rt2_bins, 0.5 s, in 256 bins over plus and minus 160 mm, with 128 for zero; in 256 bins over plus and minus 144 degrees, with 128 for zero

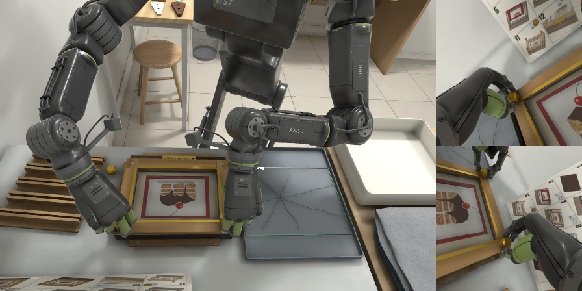R 619 -51 860, -1 1 -100, 30 95 1, 17, tips 14 31 124, 24 63 125, 6 62 125, -10 43 56, -22 42 51. L 518 160 860, 1 0 -100, -91 -41 0, 16, tips 15 -30 124, 24 -62 126, 6 -60 124, -10 -43 56, -22 -42 51. Base. Camera 828 210 1452, -64 -20 -75, -39 92 9

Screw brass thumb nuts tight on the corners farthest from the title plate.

0 128 127 127 127 128 96 252 128 131 127 128 126 128 129 128 128 128 128 128 128 128 128 129 128 128 128 128 97 253 128 124 126 128 130 127 129 129 128 128 128 128 128 128 128 128 128 128
